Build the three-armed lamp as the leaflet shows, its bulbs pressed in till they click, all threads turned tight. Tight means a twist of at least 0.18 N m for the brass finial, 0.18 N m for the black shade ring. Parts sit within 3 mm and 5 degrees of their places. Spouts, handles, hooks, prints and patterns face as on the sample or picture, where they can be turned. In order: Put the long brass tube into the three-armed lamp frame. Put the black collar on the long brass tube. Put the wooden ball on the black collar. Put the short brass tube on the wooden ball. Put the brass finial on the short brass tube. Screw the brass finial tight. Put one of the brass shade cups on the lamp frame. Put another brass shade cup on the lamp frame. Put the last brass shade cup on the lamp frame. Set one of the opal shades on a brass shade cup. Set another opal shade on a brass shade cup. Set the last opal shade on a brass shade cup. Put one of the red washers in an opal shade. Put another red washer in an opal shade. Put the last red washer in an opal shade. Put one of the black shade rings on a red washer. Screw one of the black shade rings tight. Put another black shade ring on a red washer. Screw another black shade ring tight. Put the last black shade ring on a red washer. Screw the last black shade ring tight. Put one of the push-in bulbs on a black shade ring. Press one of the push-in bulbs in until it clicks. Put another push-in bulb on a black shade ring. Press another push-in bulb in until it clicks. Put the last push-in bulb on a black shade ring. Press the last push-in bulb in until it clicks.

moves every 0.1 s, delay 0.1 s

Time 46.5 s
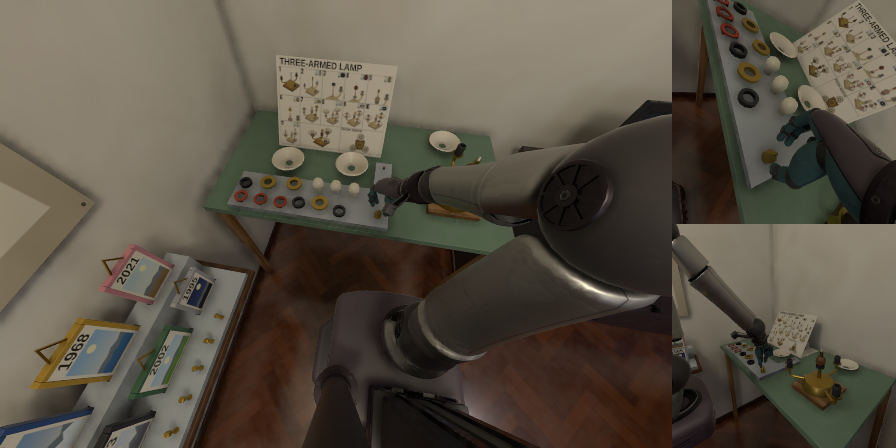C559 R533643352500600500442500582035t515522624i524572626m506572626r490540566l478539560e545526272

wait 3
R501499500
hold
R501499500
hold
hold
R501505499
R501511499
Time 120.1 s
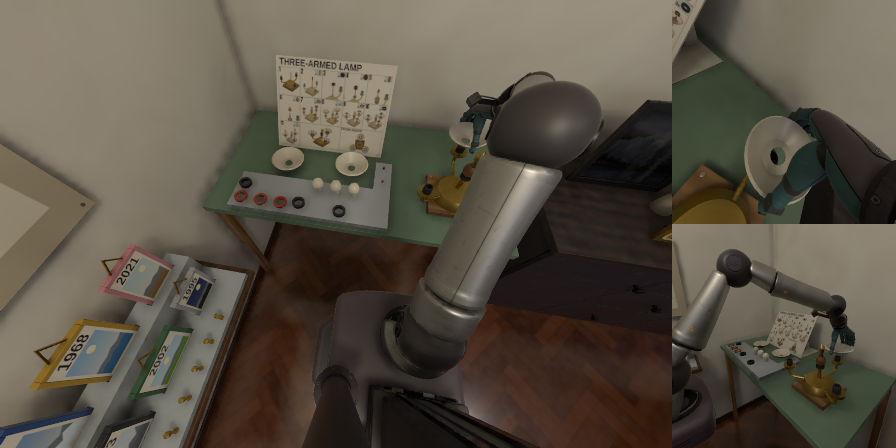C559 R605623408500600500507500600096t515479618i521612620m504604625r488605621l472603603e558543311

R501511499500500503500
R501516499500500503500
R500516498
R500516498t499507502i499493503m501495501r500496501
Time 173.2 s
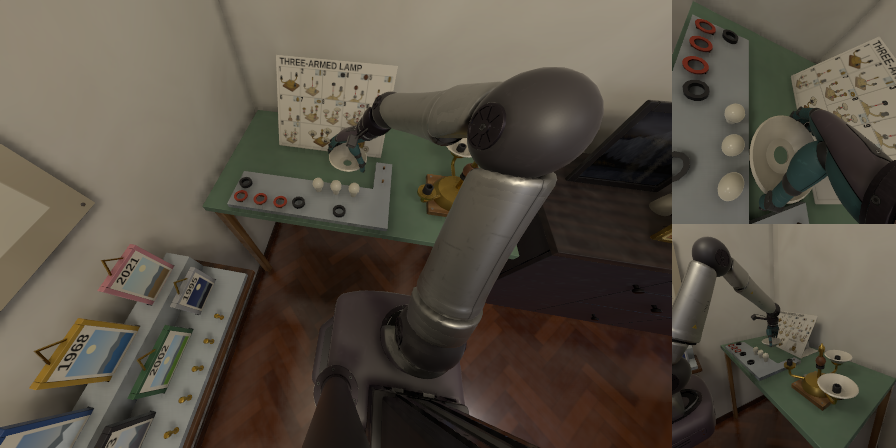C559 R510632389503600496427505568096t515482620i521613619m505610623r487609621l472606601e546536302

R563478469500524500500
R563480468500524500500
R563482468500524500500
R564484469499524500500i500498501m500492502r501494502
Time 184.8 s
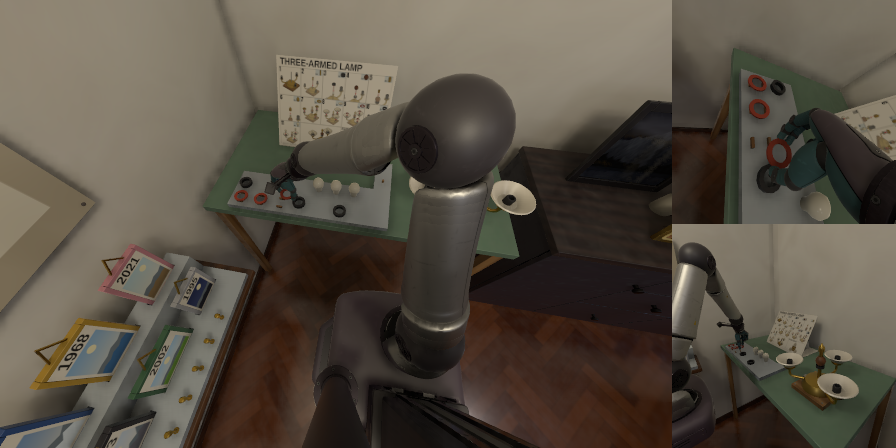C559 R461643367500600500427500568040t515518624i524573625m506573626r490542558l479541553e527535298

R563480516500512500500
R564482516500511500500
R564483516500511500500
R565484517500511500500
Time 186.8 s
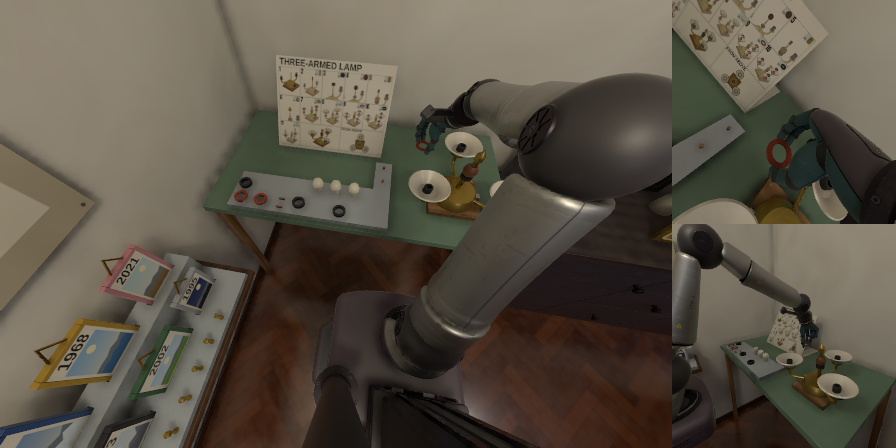C559 R570621398499600500486500599040t515518624i524573625m506573626r490542559l479541553e555533294

R565499517500511500500
R565501516500509500500
R559504515500507500500e521520525
R549507512
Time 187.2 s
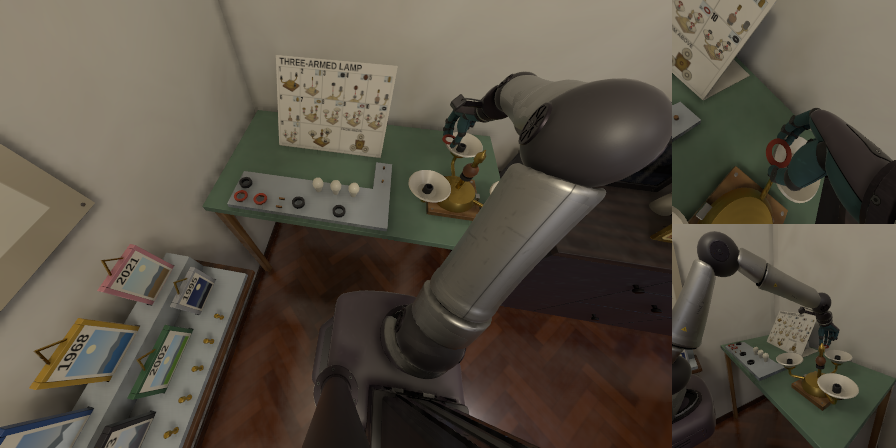C559 R593620404499600500499500600040t516518624i524574626m506573625r490542559l479541553e561538301

R532507508t499507499i500496499
R517504503
hold
hold
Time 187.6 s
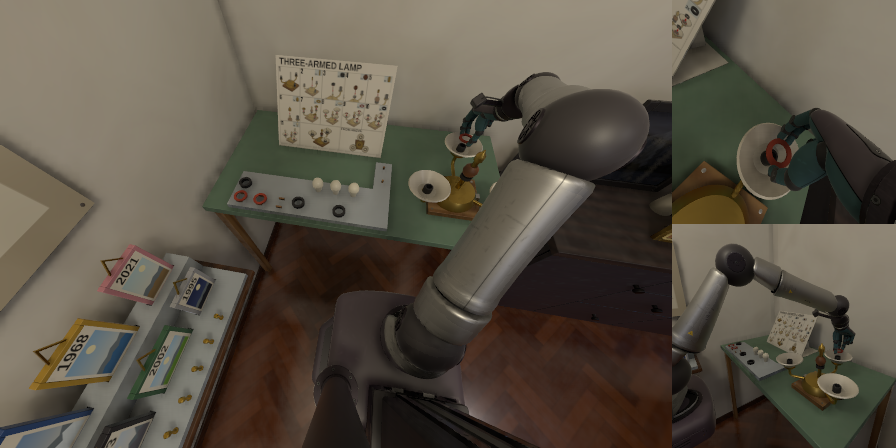C559 R606623407499600500503500600040t516518624i524573625m506573625r490542559l479541553e567543307

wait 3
R499500499
R498500500
hold
hold
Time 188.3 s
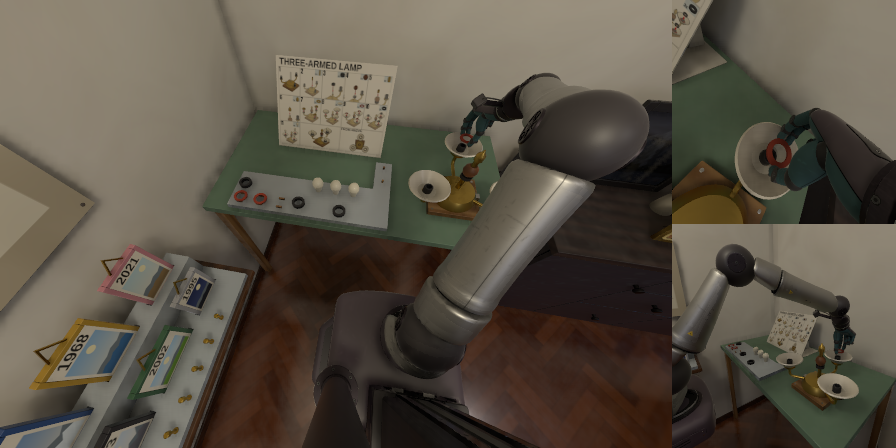C559 R606623407499600500503500600040t515518624i524573625m506573625r490542559l479541553e567543307

hold
hold
R500507498
R500514498500500499500
R500518498
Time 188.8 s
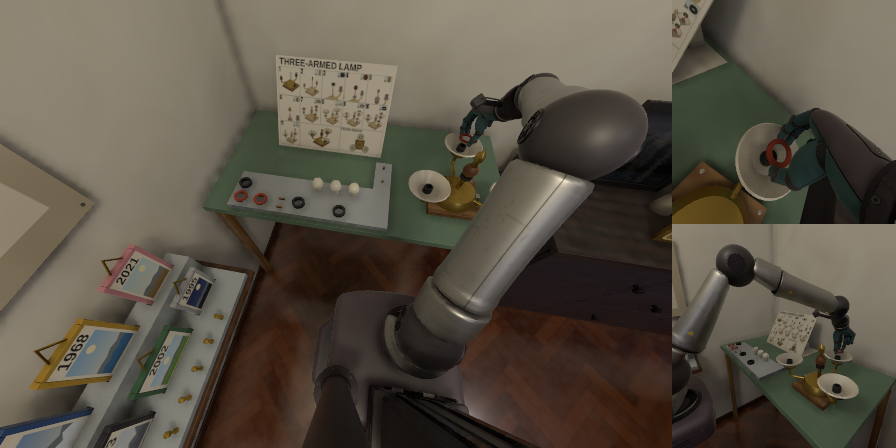C559 R606623408499600500503500600040t515518624i524573625m506573625r490542559l479541553e567543307

R500516498
R500514498
R500512499t500505499i499497499
R500507499t500502500i500499500m500499500
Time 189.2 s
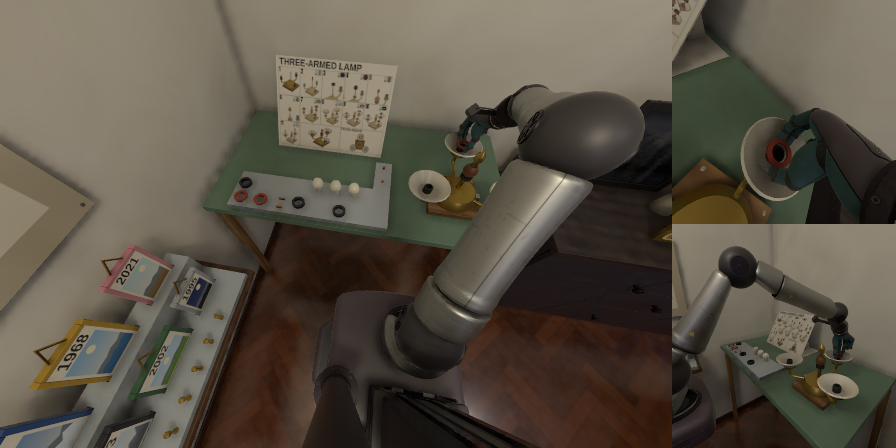C559 R606629407500600500503500600040t515518624i524573625m506573625r490542559l479541553e568544308

R500501499t500499500i500501500m500501500
Rt500497500i500503500m500503500
Rm500503500
Ri500502500
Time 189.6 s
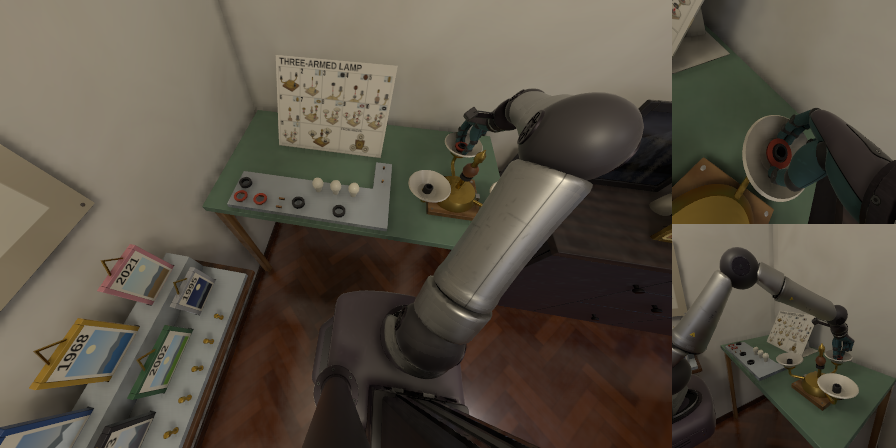C559 R606631407500600500503500600043t515517624i524575625m506574625r490542559l479541553e569545308

Rt500501500m500502500r500500502l500500502
Rt500501500i500501500
Rr500499503l500499502
R495494498500499500500t500496500i500505500m500504500r500498503l501498503
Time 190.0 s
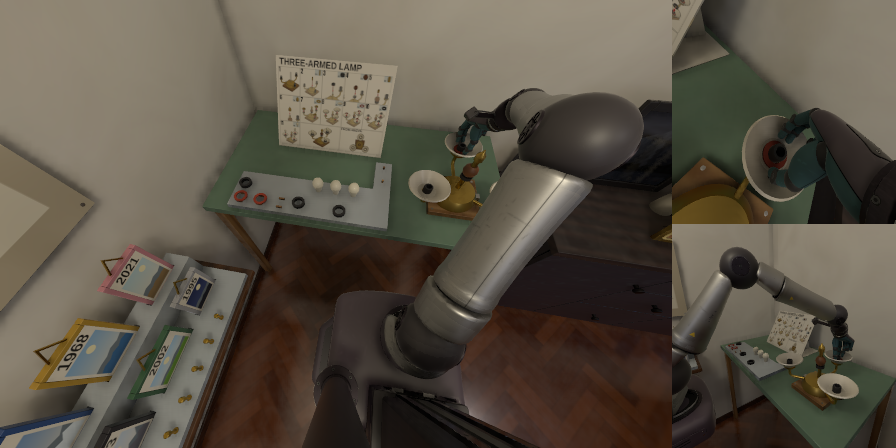C559 R606631407500600500503500600046t515516624i524577625m507577625r490542560l478541554e569545308

R487486496500498500500i500504500r500498503
R472481493500495500500r500499503l501499503
R454482489500493500500
R440487486500490500500r500500502
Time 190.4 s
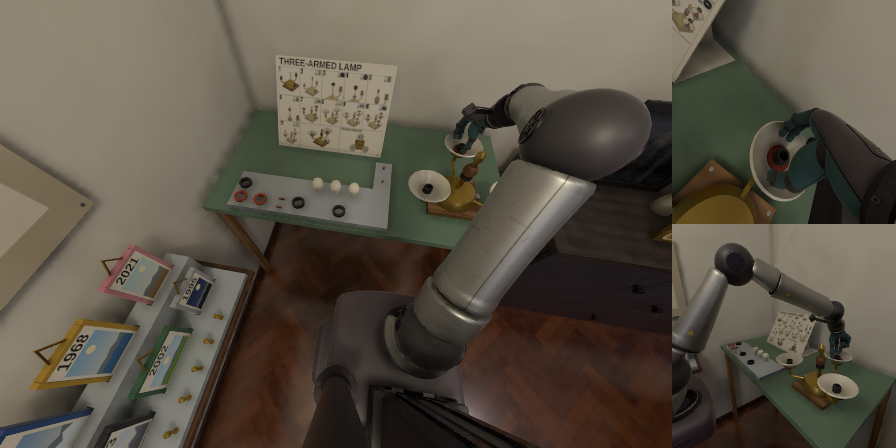C559 R600627406500600500499500600053t515512624i524581625m507581626r490540564l479538558e566543306

R434492484500489500500r500500502l500500501
R432496483500489500500
R432498483500489500500l500501501
R431499483500489500500
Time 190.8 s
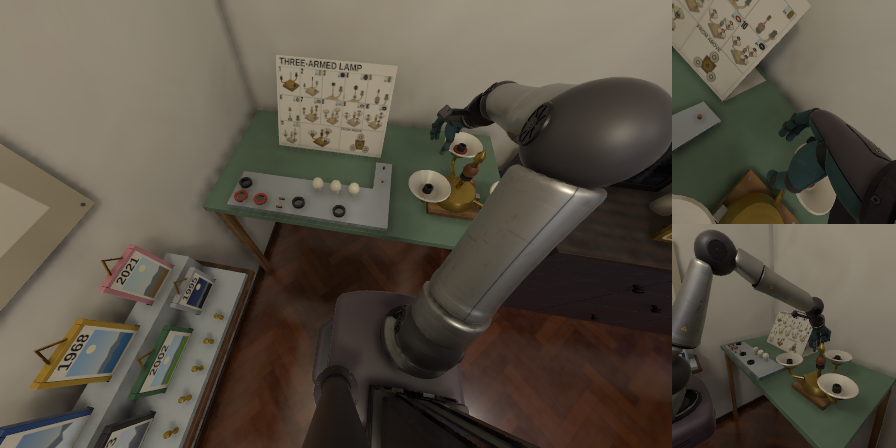C559 R578624401500600500487500599054t515512624i524581625m507581626r490540566l479538559e559536299

R431500484500489500500
R431501484500490500500
R432502484500490500500
R432503483500489501500
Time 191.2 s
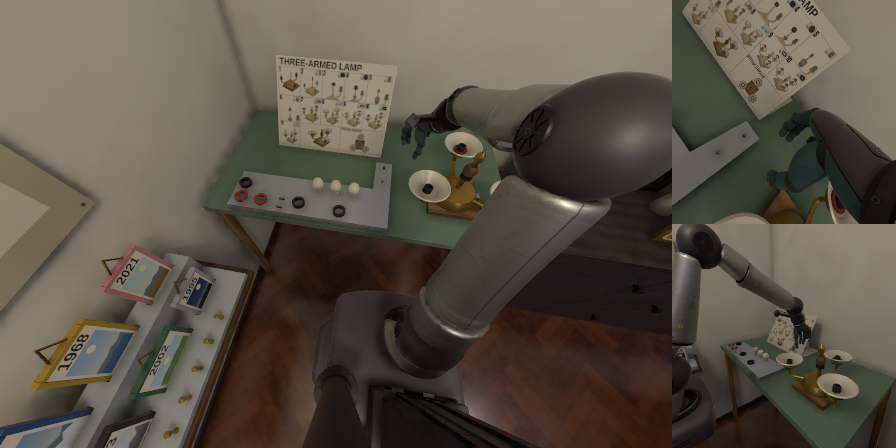C559 R555624396501600500475500597054t515512624i524581625m507581626r490540566l479539559e552532293

R432503483500489501500
R432504483500489501500
R432504483500489500500
R432505483500489500500
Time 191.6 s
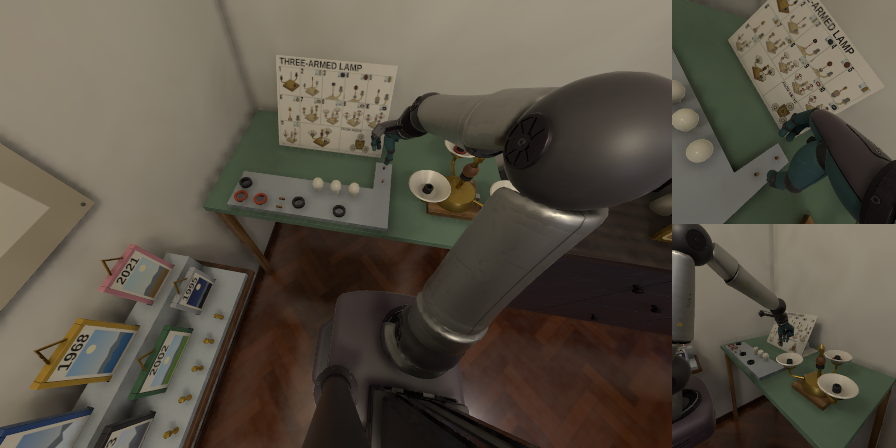C559 R531626390500600500462500593054t515512624i524581625m507581626r490540566l479539559e547530289

R432505484500489500500
R432505484500489500500
R433506484500489500500
R433507483500489501500
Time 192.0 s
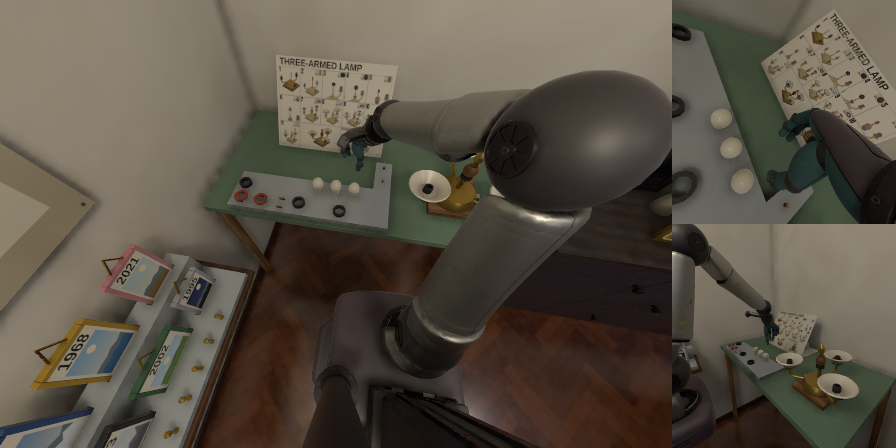C559 R508628385501600500451500587054t515512624i524581625m507581626r490540566l479539559e543530289

R433507483500489501500
R432507483500490501500
R432508483500490500500
R433509483500489500500
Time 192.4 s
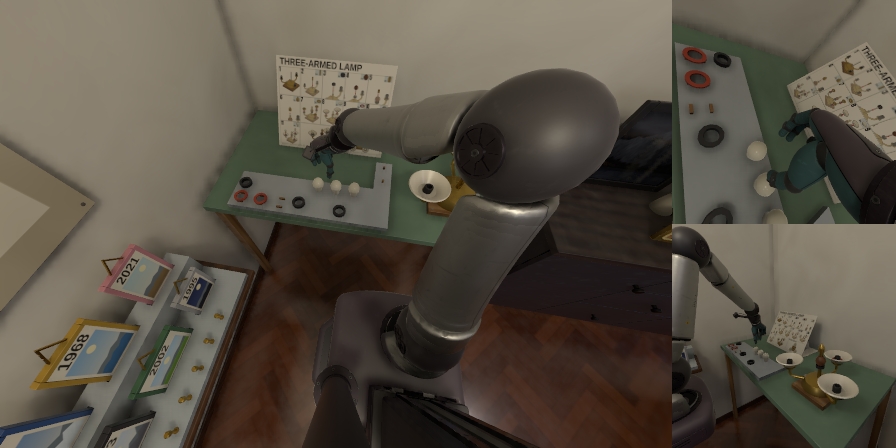C559 R485630379500600500440500580054t515512624i524581625m507581626r490540566l479539559e537531291

R434510483500489500500e471508513
R434511484500489501500
R433512484500489501500
R434515484500490501500
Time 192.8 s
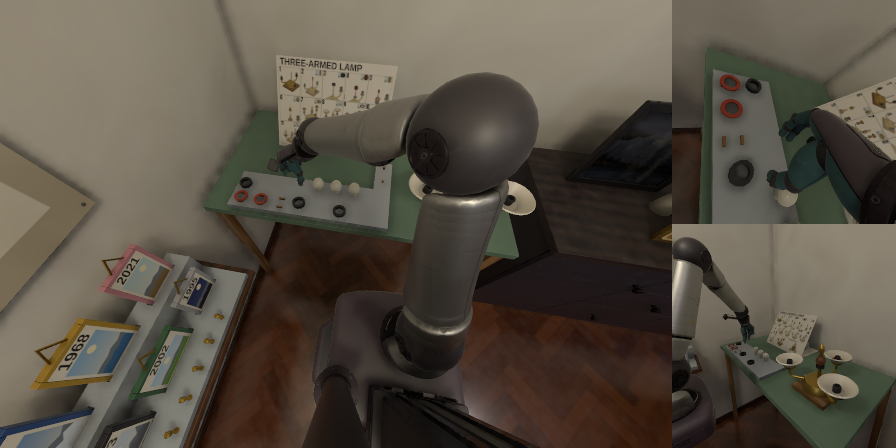C559 R462635374500600500430500572054t515512624i524581625m507581626r490540566l479539559e528534295

R435516484500491500500
R441517485501494500500
R452516487
R468513491
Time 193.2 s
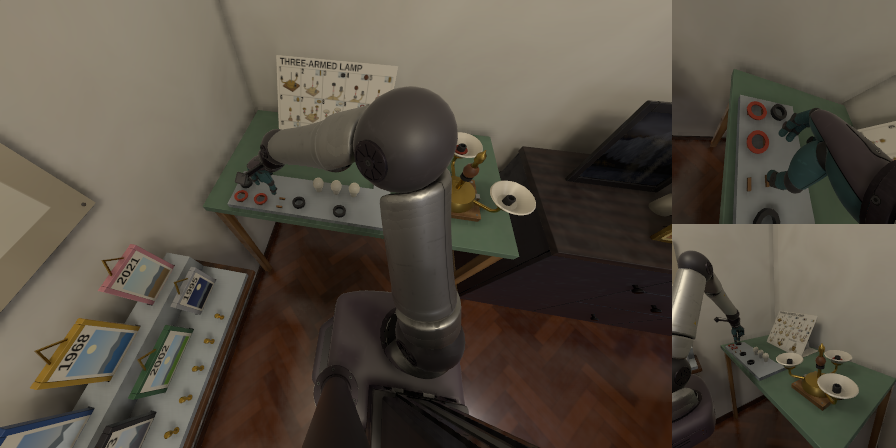C559 R440640369501600500424501565054t515512624i524581625m507581626r490540566l479539559e516539300

R484507495500499501500
hold
hold
hold
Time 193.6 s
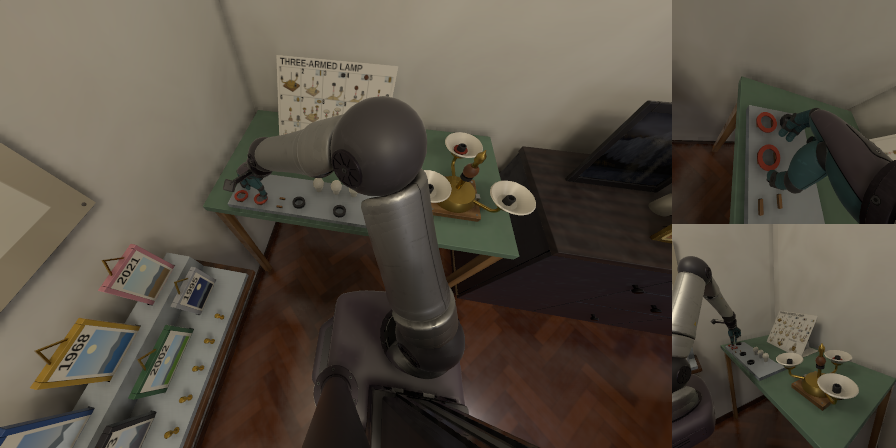C559 R434643367500600500423500564054t515512624i524581625m507581626r490540566l479539559e510542301

hold
hold
hold
R502499499
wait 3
R501507499
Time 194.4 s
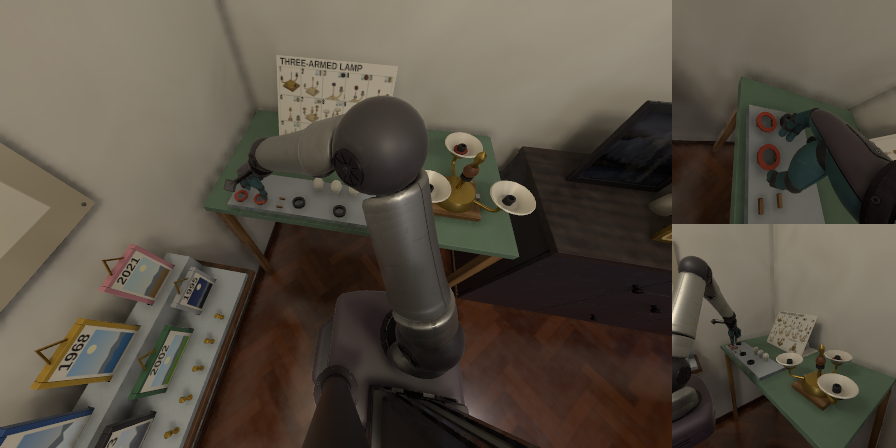C559 R435643367500600500423500564054t515512624i524581625m507581626r490540566l479539559e511542301

R501515499
R501521499
R501520499
R501517499
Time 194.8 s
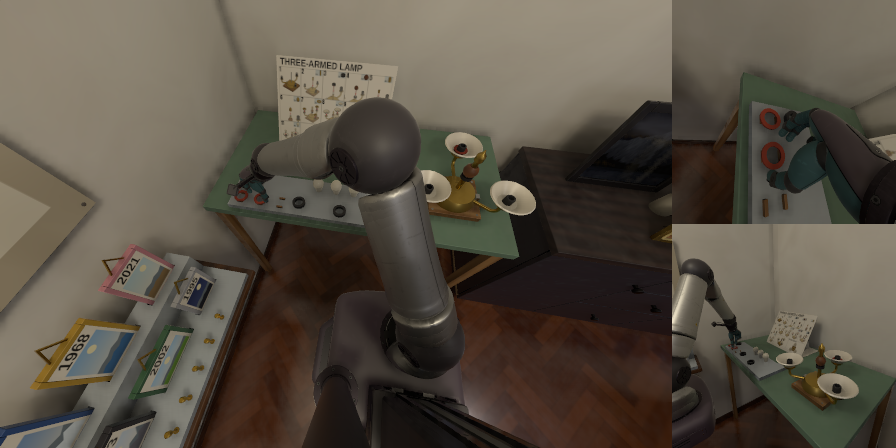C559 R434648367500600500423500564054t515512624i524581625m507581626r490540566l479539559e510543303

R502513499
R501507499
R501503499
hold
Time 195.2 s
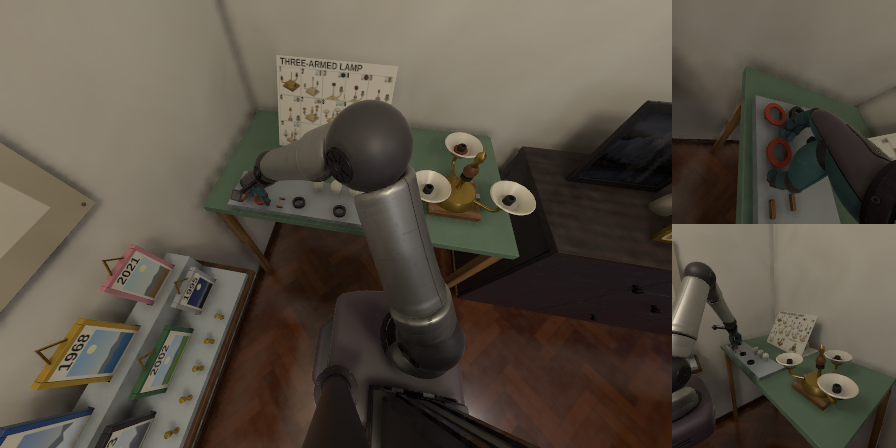C559 R435652367500600500423500564054t515512624i524581625m507581626r490540566l479539559e508545305

Rt500505500i500495500m500495500
hold
Rt500505500i500495500m500495500
Rt500504500i500495500m500495500
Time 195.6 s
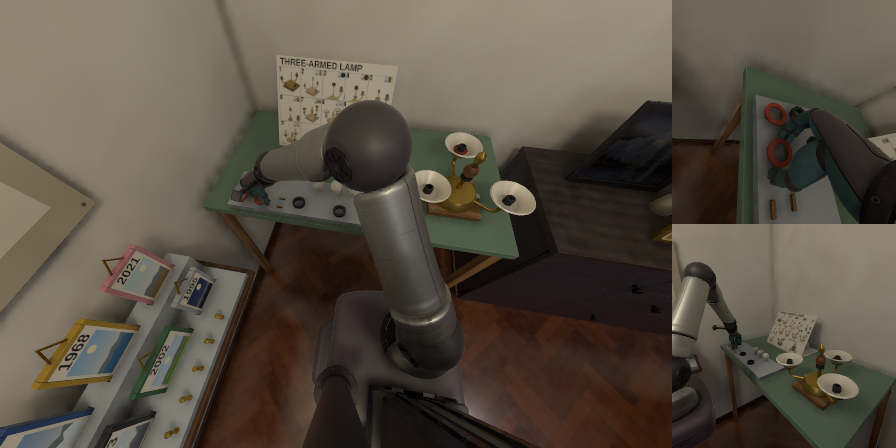C559 R435653367500600500423500564046t515516624i524577625m507577625r490540566l479539559e508545305

Rt500504500i500495500m500495500
Rt499500500i500495500m500494500
Rt500502500i500499500m500499500
Rt500507499i499499500m500498499r500500498l500500499
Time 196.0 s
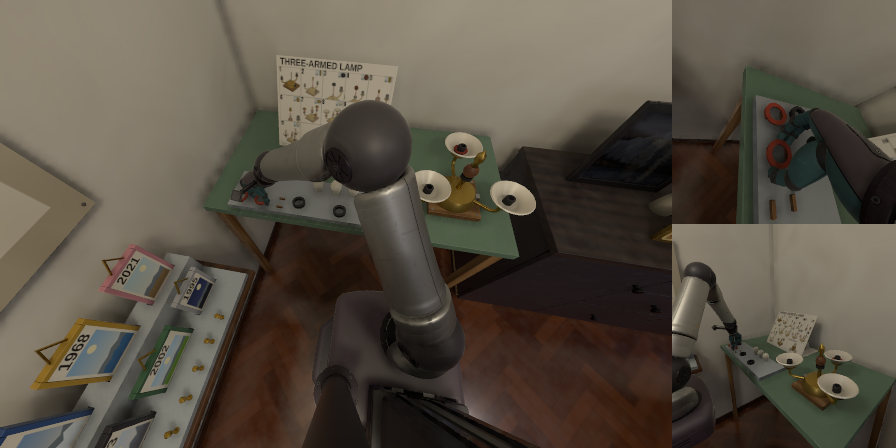C559 R435653367500600500423500564041t515516624i524572625m507573626r490540566l479539559e508545305

Rt501511498i499499499m500498498r500500497l501500497
Ri499497499
Rt501509499i500495499m500494499r500500497l501501497
Rt500508499r500500497l501500498
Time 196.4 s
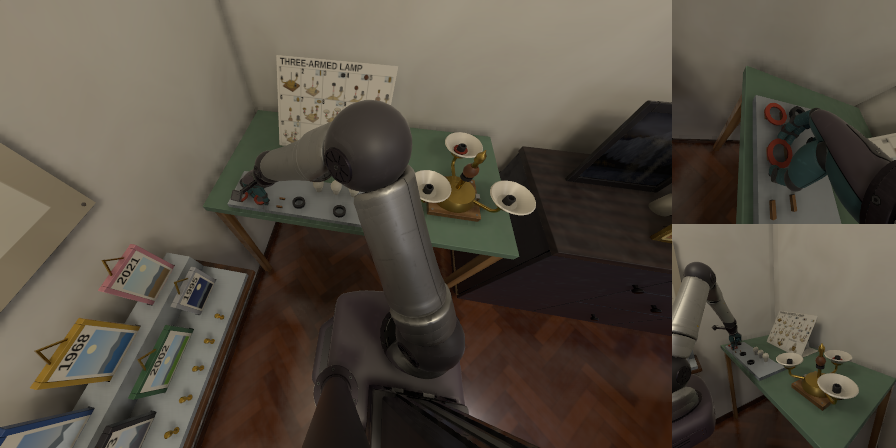C559 R435653367500600500423500564040t515519624i523574625m507574625r490540563l479539557e508545305

Rl500500498
Rr500500497l500500498
hold
R501495499r500501497l500501498
R501488499
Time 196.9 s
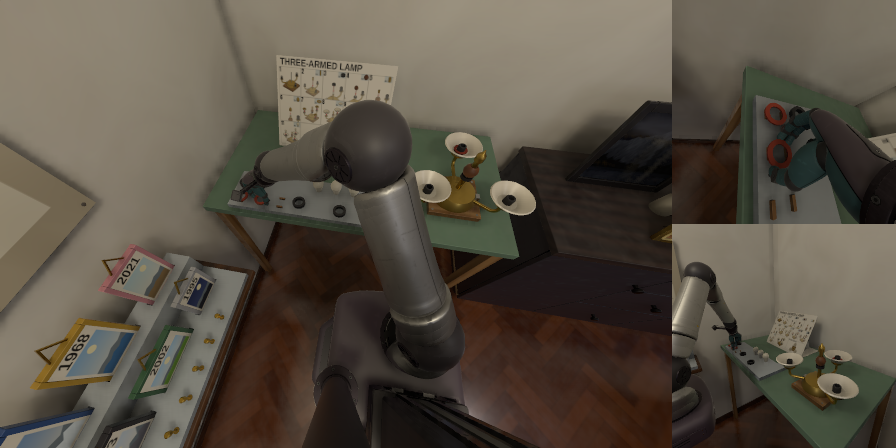C559 R435653367500600500423500564040t515518624i524573625m507573626r490540560l479540554e508545305

R507479499
R518472498t501509499r500501498l500501498
R533468497
R547468495500499500500
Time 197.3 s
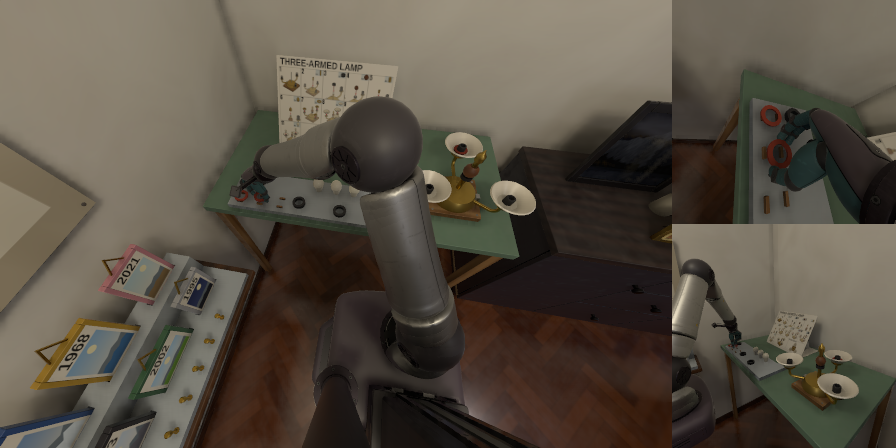C559 R437647367500600500423500564040t515518624i524573625m507573626r490541558l478541552e511542303

R557469494
R562472494500500500500r500502499
R564474493500501500500
R565476493500502499500
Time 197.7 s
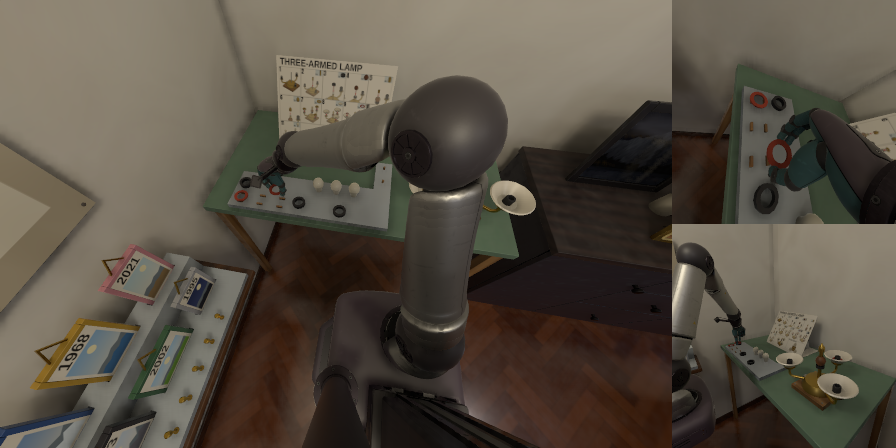C559 R454637366500600500423500563040t516518624i524573625m507573626r490542556l478542551e526535297

R566478493500503499500
R566479494500504499500
R566481494500505500500
R567481494500505500500
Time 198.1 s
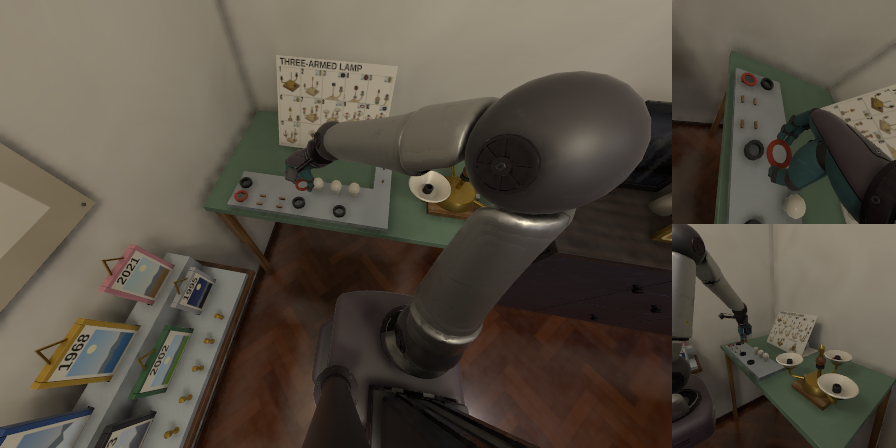C559 R476629364500600501425500566040t516518624i524573625m507573626r490543556l478542551e539529286

R567482493499506500500
R567483493499507500500
R567484493500508500500
R568484493500509500500
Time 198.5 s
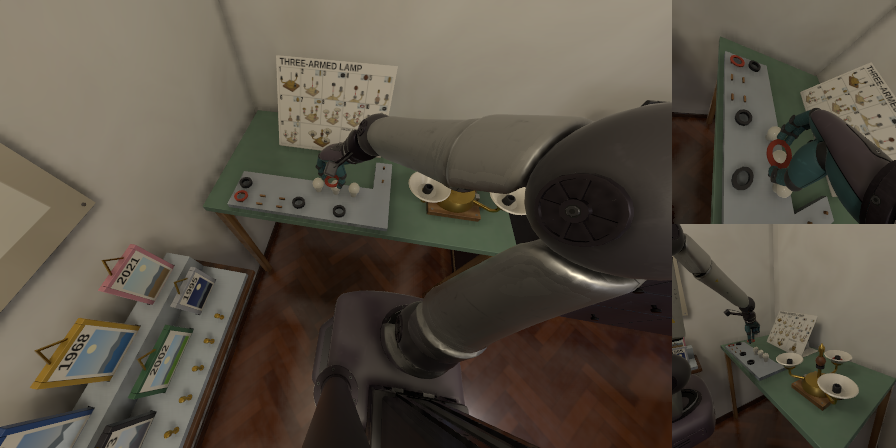C559 R498623363500600500430500571040t516518624i524573625m507573626r490543556l478542551e544526273

R568485493500510500500
R568486493500511499500
R568487494500512499500
R568487494500513499500
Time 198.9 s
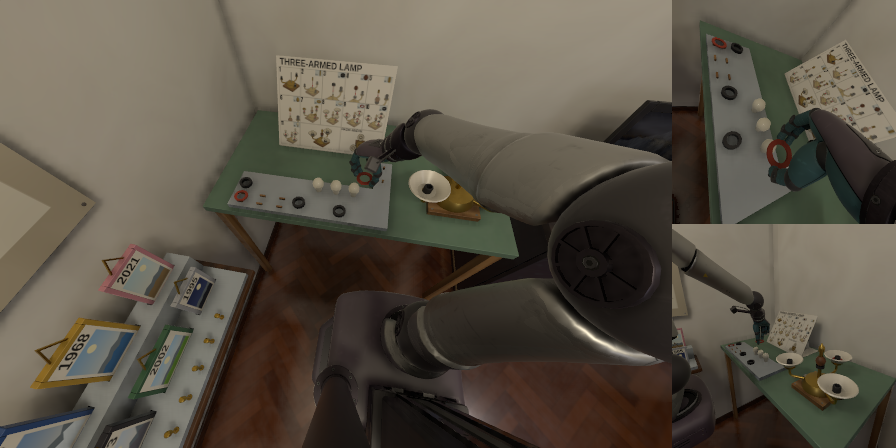C559 R521618361500600501438499578040t516518624i524573625m507573626r490543556l478542551e542526263

R568489494500513500500
R568490493500514500500
R569491493500515500500
R569491493500516500500
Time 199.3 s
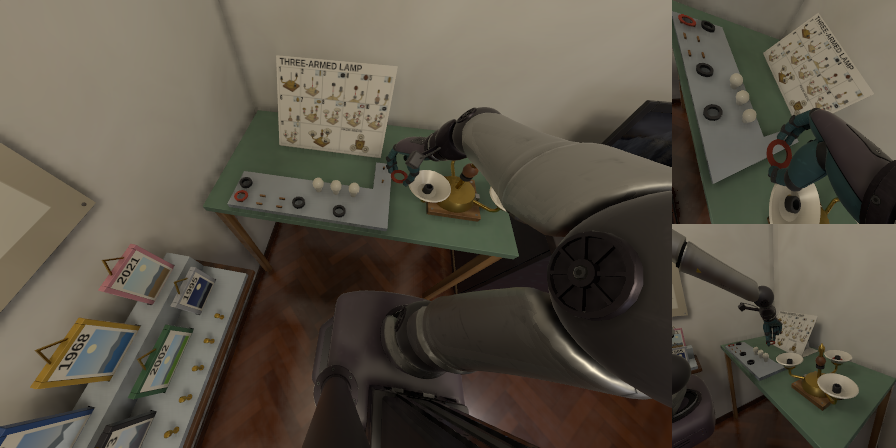C559 R544614359500600501451499587040t516518624i524573625m507573626r490543556l478542551e540526259

R569492494500517499500
R569494494499518499500
R569496494499519499500
R569497494500520500500
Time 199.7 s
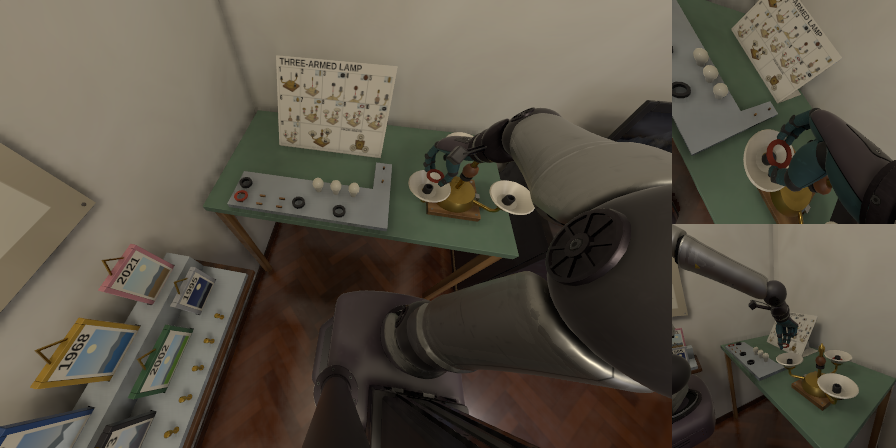C559 R568612357500600501469499595040t516518624i524573625m507573626r490543556l478542551e540526261

R569499493500520500500
R568501493500521500500
R568504493500522499500
R567508494500523499500
